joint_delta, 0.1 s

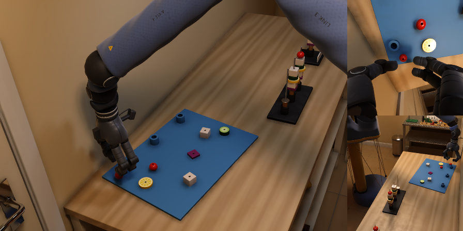R joints -40 130 -3 87 -41 31 -7, 689 -778 65, 0 0 -100, -54 84 0, 33, tips 0 -28 159, 15 27 160, -15 27 160. Torso joints 672. Base. Camera 545 177 897, -3 -81 -58, -99 9 -8

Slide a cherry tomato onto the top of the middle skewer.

R488498504493505499500501t500500500i500500500m500500500 B500500500
